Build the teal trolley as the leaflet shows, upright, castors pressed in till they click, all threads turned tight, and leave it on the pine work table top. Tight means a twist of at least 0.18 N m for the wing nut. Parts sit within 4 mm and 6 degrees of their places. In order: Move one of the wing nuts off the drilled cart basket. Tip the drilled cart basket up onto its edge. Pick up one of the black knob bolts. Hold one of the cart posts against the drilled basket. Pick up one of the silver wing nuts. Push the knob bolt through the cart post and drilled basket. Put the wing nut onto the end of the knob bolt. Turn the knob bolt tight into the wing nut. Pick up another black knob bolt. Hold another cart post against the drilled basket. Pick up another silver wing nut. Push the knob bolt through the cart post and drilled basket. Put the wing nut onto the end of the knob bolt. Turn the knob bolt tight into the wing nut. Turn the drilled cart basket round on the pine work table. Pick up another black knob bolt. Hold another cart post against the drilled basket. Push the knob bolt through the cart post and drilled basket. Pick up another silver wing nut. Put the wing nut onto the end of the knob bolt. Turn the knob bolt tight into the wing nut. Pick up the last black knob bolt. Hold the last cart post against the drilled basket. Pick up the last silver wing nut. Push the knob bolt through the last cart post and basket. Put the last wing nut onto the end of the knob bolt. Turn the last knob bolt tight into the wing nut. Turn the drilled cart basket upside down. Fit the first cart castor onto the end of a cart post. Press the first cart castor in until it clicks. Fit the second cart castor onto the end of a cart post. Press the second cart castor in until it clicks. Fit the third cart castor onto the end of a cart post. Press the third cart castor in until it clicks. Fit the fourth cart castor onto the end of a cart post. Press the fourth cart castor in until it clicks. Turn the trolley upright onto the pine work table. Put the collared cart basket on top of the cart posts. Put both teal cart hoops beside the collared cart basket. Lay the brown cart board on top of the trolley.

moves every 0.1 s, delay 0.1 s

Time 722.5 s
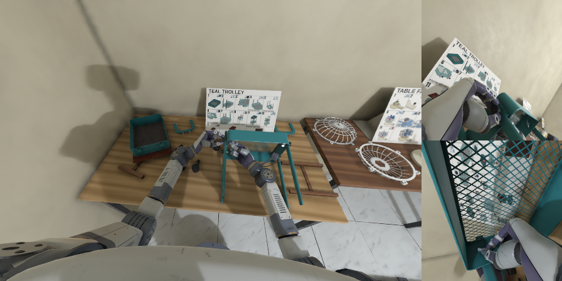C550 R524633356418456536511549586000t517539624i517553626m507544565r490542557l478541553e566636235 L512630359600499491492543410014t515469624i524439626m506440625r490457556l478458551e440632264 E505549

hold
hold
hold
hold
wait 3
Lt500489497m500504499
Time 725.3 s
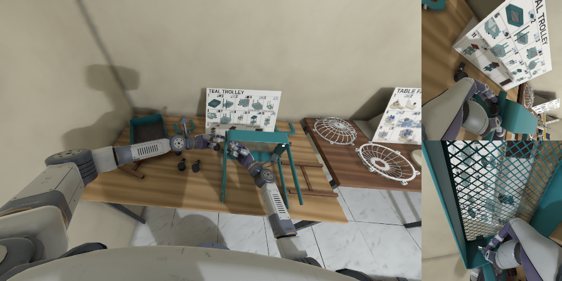C550 R524633356418455536512548587000t517539624i517553626m507544565r490543557l478541553e565637235 L512630359600499492494424435027t515474624i524432626m507432625r490460566l479460559e400587299 E505549

L500501500451501505500i500501500
L501501499448501505500
L502500499447501505500
L502499499447501504500e536495520
L502498500447501504500
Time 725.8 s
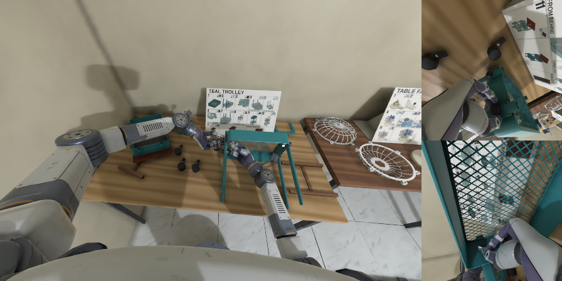C550 R524633356418455536512548587000t517539624i517553626m507544565r490543557l478541553e565636235 L512630359600500493502401516027t515474624i524433626m507432625r490460566l479461560e408581307 E505549

L502498500454501503500e544510512
L502499499463501502500
L501501498478501501500
hold
L501500499
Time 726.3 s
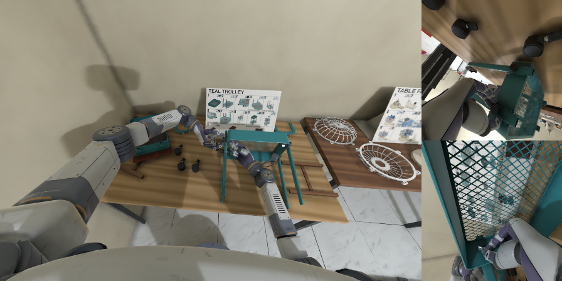C550 R524633356418455536512548587000t517539624i517553626m507544565r490543557l478541553e565636235 L512629359600500492506431572027t515474624i524433626m507432625r490460566l479461560e427583313 E505549

L501500499500500499500
hold
L500500500t500497500i500504500m500504500
L500500500t500495500i500506500m500505500
Li500506500m500505500
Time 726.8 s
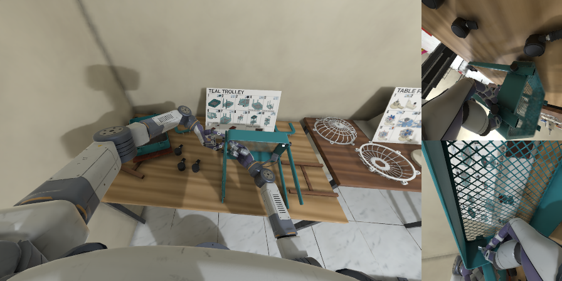C550 R524633356418455536512548587000t517539624i517553626m507544565r490542557l478541553e565636235 L513629359600500492506431572023t515473624i524435626m507434625r490460566l479461560e428584313 E505549

Lt500496500i500506500m500506500
Lt500501500i500501500m500505500
Li500501499m500506500
Lt500495499i500504499m499501499
Lt500489497i499506498m499502498r500500498l500499498
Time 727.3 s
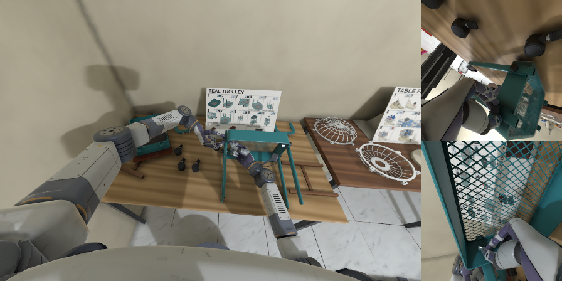C550 R524633356418455536512548587000t517539624i517553626m507544565r490542557l478541553e565636235 L513629358600500492506431572017t515472625i524439626m507441626r490460566l479461560e428584313 E505549

Lt501488497r500500497l500500497
Lt501490498i499506499m500503499
Lr500500497l501500498
Li499507498m500504498r500500497l501499498
L500500500501500500500l501499498
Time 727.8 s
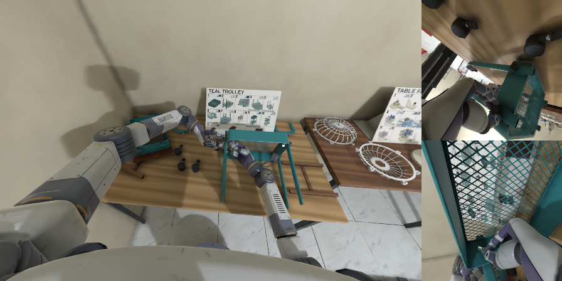C550 R524633356418455536512548587000t517539624i517553626m507544565r490542557l478541553e565636235 L513629359600500492506431572015t515470625i524440626m506440625r490460562l479461556e428584313 E505549

L500500500511500499500r500500497l500500498
L500500500524500498500t501490497l500500498
L499500500537500497500m500503499r500499497l500500498
L499500500546500496500t501489497l500499498
L500500500552499495500i498507498r500499498
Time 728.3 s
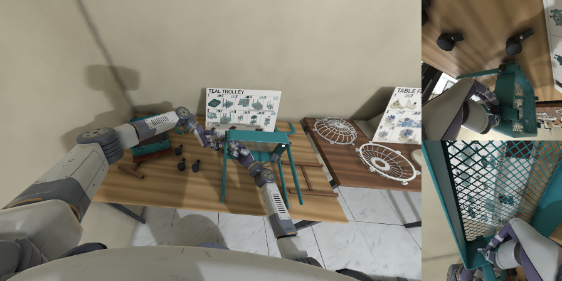C550 R524633356418455536512548587000t516539624i517553626m507544565r490542557l478541553e565636235 L513630359600500491503407538015t515470624i524440626m506440625r490460558l479460553e418583310 E505549

L500500500553499495500t501488497m500504499r500499498l500499499
L500500499553500496500l500499499
L500499500552499496500i499508497r500499499
L500499500548499495500r500498499
L500500499540500496500
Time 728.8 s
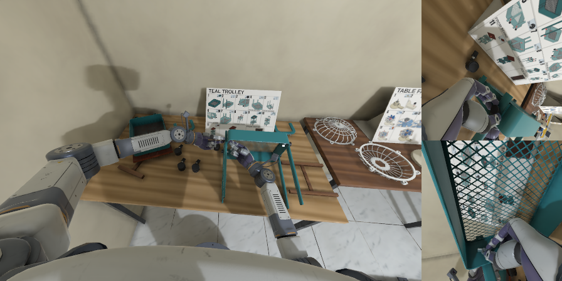C550 R524633356418455536512548587000t516539624i517553626m507544565r490542557l478541553e565636235 L513629359600500491495417444014t516469624i524440626m506440625r490458556l478458551e401588300 E505549

L501499499536500496500
L502499500534499496500
L501500500531499497500
L501500500529499497500
L501500500529499497500
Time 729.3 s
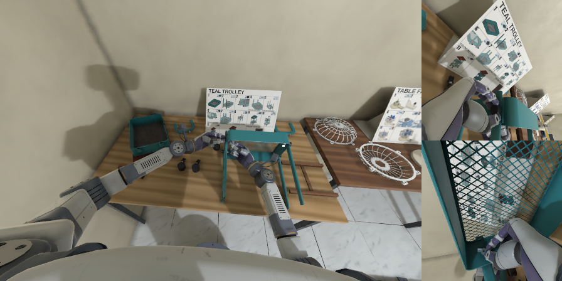C550 R524633356418455536512548587000t516539624i517553626m507544565r490543557l478541553e565636235 L513629358600501491491468406014t515469624i524440626m506440625r490457556l478458551e405611283 E505549

L500500500530500496500
L500500500531500496500
L500501500532499496500
L500501499532499496500
L500500499531499496500
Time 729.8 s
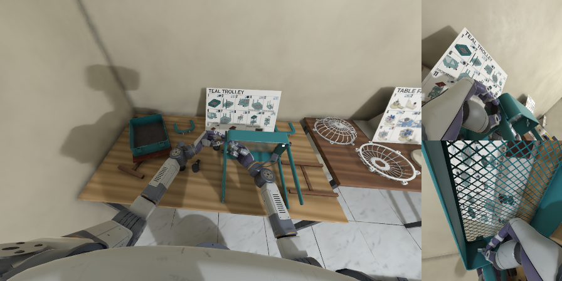C550 R524633356418455536512548587000t516539624i517553626m507544565r490543557l478541553e565636235 L513630359600500491491525404014t515469624i524440626m506440625r490457556l478458551e432631264 E505549

L500499500520499498500
L501499500508500499500
hold
hold
L500500500
Lt499489496i498509497
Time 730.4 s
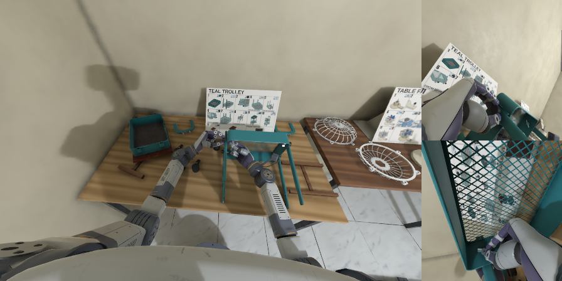C550 R524633356418455536512548587000t516539624i517553626m507544565r490543557l478541553e565636235 L513629358600499491493548412014t515469624i524440626m506440625r490457556l478458551e443632265 E505549

hold
hold
hold
hold
Lt501488497
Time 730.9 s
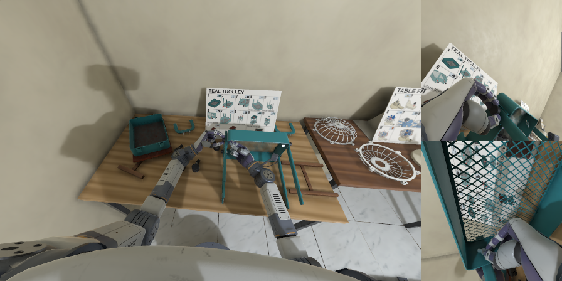C550 R524633356418455536512548587000t516539624i517553626m507544565r490542557l478541553e565636235 L513629359600499491493548412014t514470624i524441626m506440625r490457556l478458551e443632265 E505549

hold
Lt501493499i499504499m500502499
Lt500499500i500501500m500501500
L500500500494500501500t500502500i500498500m500498500
L500500500482500502500t499504500i500496500m500496500
L500500500472500503500t500504500i500495500m500495500e462497497
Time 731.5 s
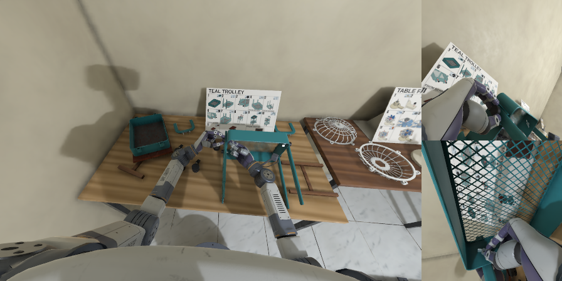C550 R524633356418455536512548587000t516539624i517553626m507544565r490543557l478541553e565636235 L513629359600499491492545411017t515471624i525440626m506440626r490457556l478458551e442632265 E505549

L500499500467500503500e445488509
L501499500467500503500
L501500499467500503500e441467532
L501501499470500502500t500499500m500499500e445455542
L501502499472500502500t500498500
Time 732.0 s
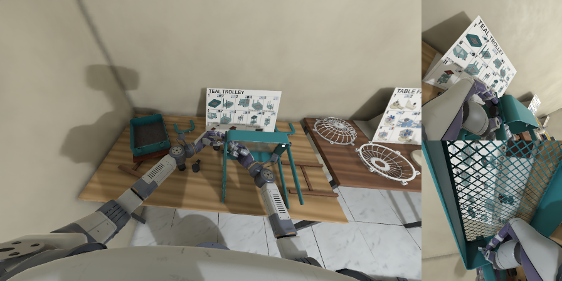C550 R524633356418455536512548587000t517539624i517553626m507544565r490542557l478541553e565637235 L513629359600500491492483402025t514475624i525435626m506435626r490457556l478458551e410618277 E505549

L502501500473501503500i500499500
L501501500472501503500e480435548
L500502499469501503500e491439541
L500502499466501504500
L500501500463500504500e504458526
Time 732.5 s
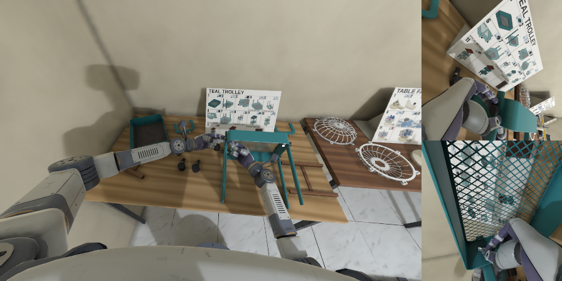C550 R524633356418455536512548587000t517539624i517553626m507544565r490543557l478541553e565637235 L513629358600499492493440420024t515473624i525435626m506434626r490457556l478458551e400592296 E505549

L500501501456500505500i500497500m500498500r500501502l500501501
L500501500450501505500i499498500r500502504l500501504
L501499500448501504500t500501500r500503505l500501503e524488518
L501500499447501504500r500501506l501501505
L502499500447501504500r500501504l500500503
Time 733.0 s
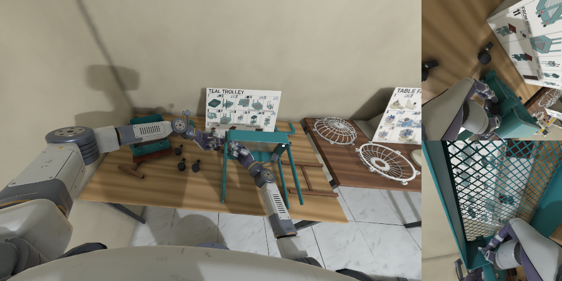C550 R524633356418455536512548587000t517539624i517553626m507544565r490542557l478541553e565637235 L512630359600500493499400492026t515473624i524433626m506432626r490459559l478460554e406577307 E505549

L502499500448501504500r500500504l500500503e543517511
L502498500457501503500l500500502e542524505
L501501498467501502500r500500502l501501502e537522502
L501501498482501500500l501501502
hold
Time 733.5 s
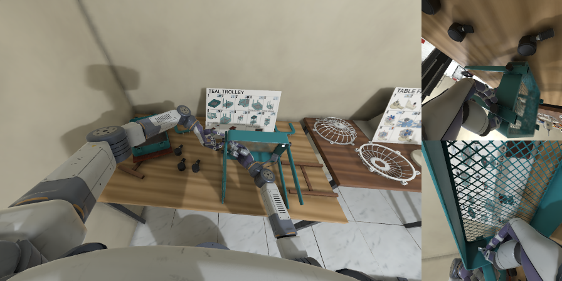C550 R524633356418455536512548587000t517539624i517553626m507544565r490543557l478541553e565636235 L512629359600501492506428569026t514474624i524433626m506432626r490460565l478460558e426584312 E505549

L501500499499500499500
hold
L500500500500500500500t501495500i500506500m500506500
hold
L500500500t500495500i500506500m500506500
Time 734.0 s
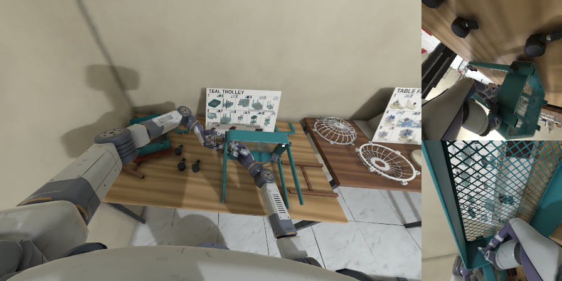C550 R524633356418455536512548587000t517539624i517553626m507544565r490543557l478541553e565637235 L513630358600500492506431573024t515473624i524434626m506433626r490460566l479461560e428585312 E505549

Lt500496500i500506500m500506500
Lt500501500i500501500m500506500
Lt501496499i500503499m500502499
Lt501490497i499504498m500503497r500500498l500500498
Lt501487496i499505498r500500497
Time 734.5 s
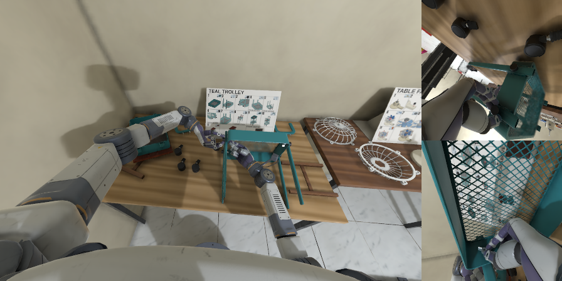C550 R524633356418455536512548587000t517539624i517553626m507544565r490543557l478541553e565637235 L513630358600500492506431573016t515471625i524439626m506440626r490460566l479461560e428585312 E505549

Lt500491497i499504498l501500497
Lt500492498r500500497
Lr500500497l501499497
Lt501492498i499505499
L500500500503500500500r500500497l500500498
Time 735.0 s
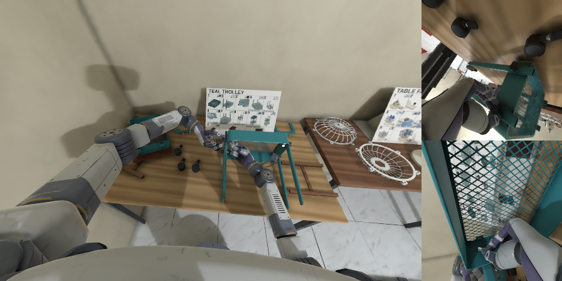C550 R524633356418455536512548587000t517539624i517553626m507544565r490543557l478541553e565637235 L513630358600500492506431573015t515469624i524439625m507439625r491460561l479461556e428585312 E505549

L500500500514500499500t501491498l500500498
L500500500528500498500r499499497l500500498
L499500500541500496500m499504498l500499498
L499500500549500496500i499506498
L499500500552499496500t500490497m500504499r500499499l500499499e461502482
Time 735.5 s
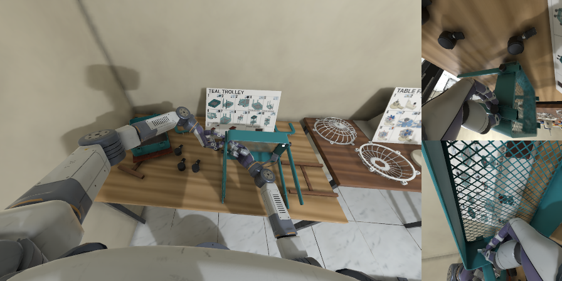C550 R524633356418455536512548587000t516539624i517553626m507544565r490543557l478541553e565637235 L513630359600500492502405532015t516469624i524439626m506440625r490459557l479460552e412585307 E505549

L500500500553499495500t500489497m500504499l500499499
L500500500553500495500r500499499
L500500500552500496500r500499499
L499500500545499496500r500498499e489516483
L500500499538499496500
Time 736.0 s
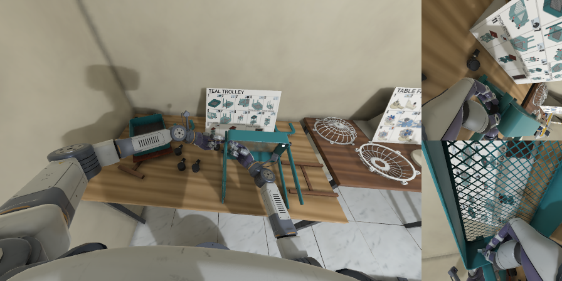C550 R524633356418455536512548587000t516539624i517553626m507544565r490543557l478541553e565636235 L513630358600500491494420440015t516469624i524439626m506440625r490458556l478458551e400591297 E505549

L501500499535499496500
L501500500531500497500
L501500500529500497500
L501499500528499497500
L500500500528499497500
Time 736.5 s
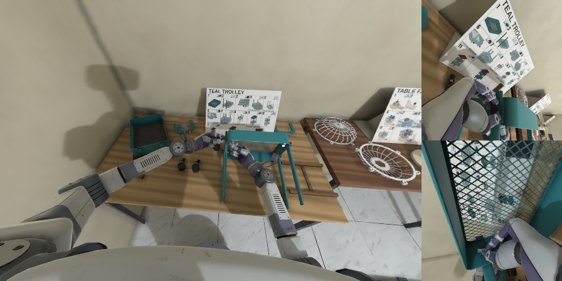C550 R524633356418455536512548587000t516539624i517553626m507544565r490543557l478541553e565636235 L513629358600500490491465407014t515468624i524439626m506439625r490457556l478458551e406612282 E505549

L500500500530500497500
L500501500532499496500
L500500500532499496500
L500500500532499497500
L500500500531499497500
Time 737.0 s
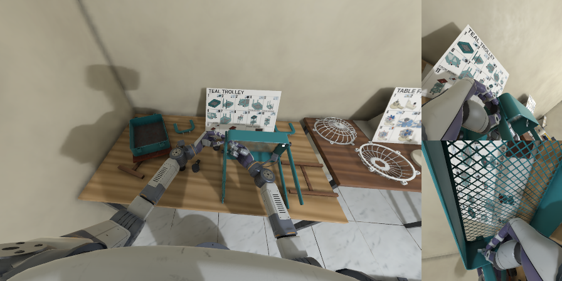C550 R524633356418455536512548587000t516539624i517553626m507544565r490543557l478541553e565636235 L513630358600500491491520402015t515468624i524439626m506439625r490457556l478458551e433632264 E505549

L500499500519499498500
L500499500507500499500
Lt499490497i499507498
hold
hold
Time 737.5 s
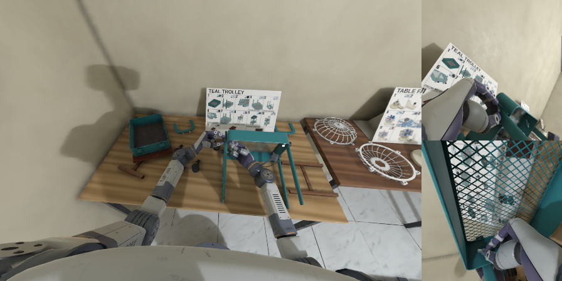C550 R524633356418455536512548587000t516539624i517553626m507544565r490543557l478541553e565636235 L513630358600499491493548412015t515468624i524439626m506439625r490457556l478458551e443632265 E505549

Lt500492498i499505499m500504499
L500500500498500501500t500497500i500501500m500501500
L500500500487500502500t500501500i500499500m500499500
L500500500475500502500t500503500i500496500m500497500e471500494
L500499500469500502500t500504500i500495500m500495500e452493503
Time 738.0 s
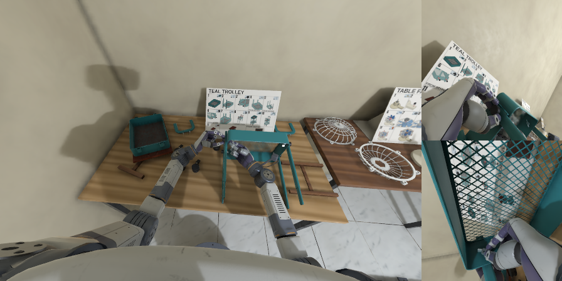C550 R524633356418455536512548587000t516539624i517553626m507544565r490543557l478541553e565636235 L513630358600500491492540409016t515470625i524439626m506439626r490457556l478458551e440632264 E505549

L501500500467500503500
L501500500466500503500m500497500e439471529
L501500499469500503500t501500500m500498500
L501500499471500503500i500499500
L501501499473501502500
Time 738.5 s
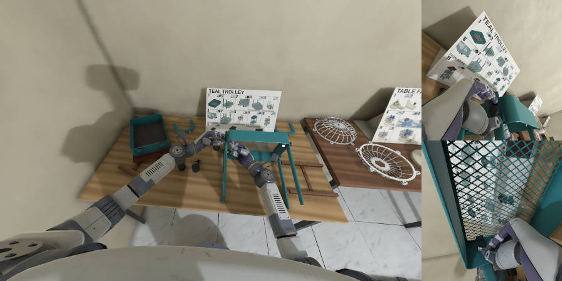C550 R524633356418455536512548587000t517539624i517552626m507544565r490543557l478541553e565637235 L513629359600500492492482402025t515474625i524434626m506434626r490457556l478458551e412621275 E505549

L501502499473501502500i500498500
L501502500470501503500
L500501500468501504500
L499501500466501504500
L499501500461500504500i500499500r500501502l500501502e508464523
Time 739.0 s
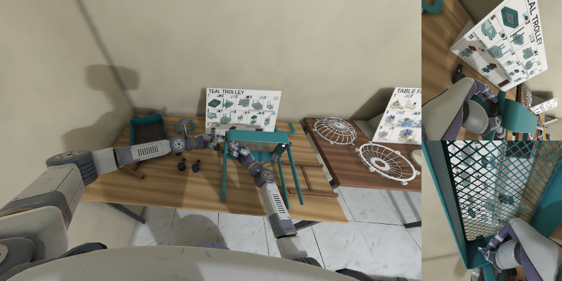C550 R524633356418455536512548587000t517539624i517552626m507544565r490543557l478541553e565637235 L513629358600499492493435425025t515473624i524433625m506433626r490457556l478458551e400589298 E505549

L500501500453501505500r500500504l501503503
L501500500448501505500r500501503l501502505
L502500499447501505500r500502506e527489518
L502499499446501504500t500501500i500501500r500501504
L502498500447501504500r499500503l500500502e541513513
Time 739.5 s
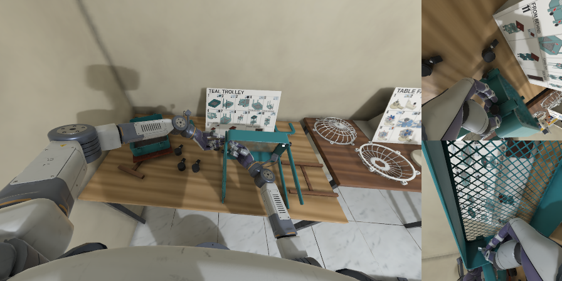C550 R524633356418455536512548587000t517539624i517552626m507544565r490543557l478541553e565636235 L512630359600500493500400502026t515473624i524432625m506433626r490458560l479461556e408576309 E505549

L502499500453501503500r500500502e543525507
L502501498461501502500r500500502l500500502e541525503
L502501497474501501500
Lr500501501l500500502
L501500499r500501501
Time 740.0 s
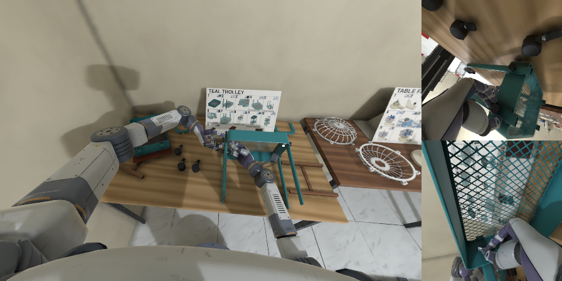C550 R524633356418455536512548587000t517539624i517552626m507544565r490543557l478541553e565636235 L513630359600500492506430572026t515474624i524433625m506433626r490459565l479461558e427584312 E505549

Lr500501501
hold
Lt500498500i500502500m500502500
Lt500495500i500505500m500506500
L500501500499500500500t500495500i500505500e502504499
Lt500495500i500506500m500506500e502505498
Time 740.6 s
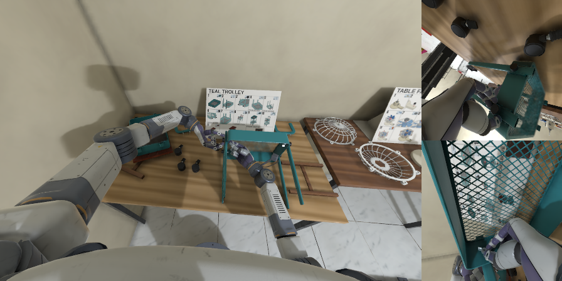C550 R524633356418455536512548587000t517539624i517552626m507544565r490543557l478541553e565637235 L513630358600500492506431573022t515472624i524435626m506435626r490460566l478461560e428584313 E505549

Lt500495500i499506500m500506500
Lt500500499i499501500m500506500
Lt500495499i499503499m500502499
Lt501490497i499504498m500503497r500500498l501500498
Lt501487497i499506498m500503497r500500497
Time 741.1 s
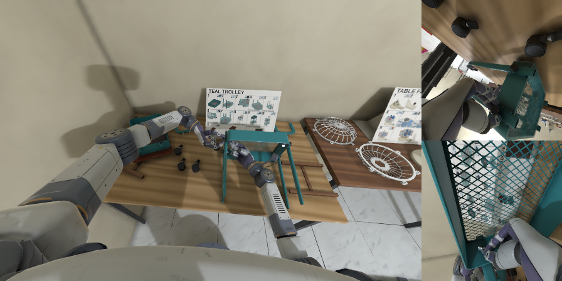C550 R524633356418455536512548587000t517539624i517552626m507544565r490543557l478541553e565637235 L513630358600500492506432573016t515471625i524439626m506441627r490460566l478461560e428586312 E505549

Lt501490497i499505498l501500497
Lr500500497l501500497
Lr500500497
Lr500500497l500500498
L500500500509500499500r500500497l500500498
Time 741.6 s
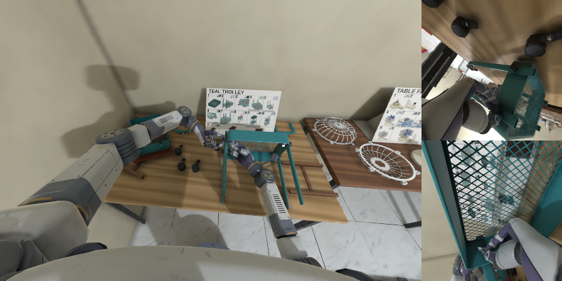C550 R524633356418455536512548587000t517539624i517552626m507544565r490543557l478541553e565637235 L513630359600499492506432573015t515469624i524439625m506440625r490460561l479461556e429586312 E505549

L500500500522500498500l500500498
L499500500535500497500r500499497l500499498
L499500500545500496500t500490497l500499498
L499500500551499496500t500489497i499506498m500504498
L499500500553499496500t499488497i499507498m500505498r499499499l500499499
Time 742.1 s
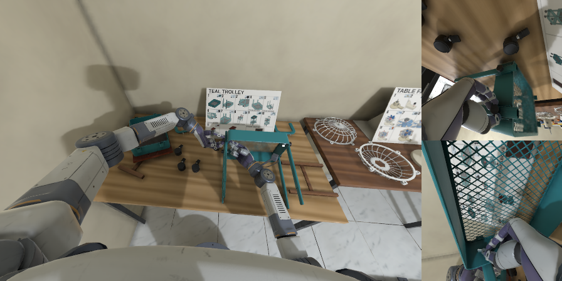C550 R524633356418455536512548587000t516539624i517553626m507544565r490543557l478541553e565636235 L513630359600499491501403524014t516469624i524439625m506441625r491459557l479460552e411586306 E505549

L499500500554499495500l500499499
L499500500553499495500r499499499
L499500500548499496500r500498499l500499499
L499500500541499497500e492516484
L500500500537500496500
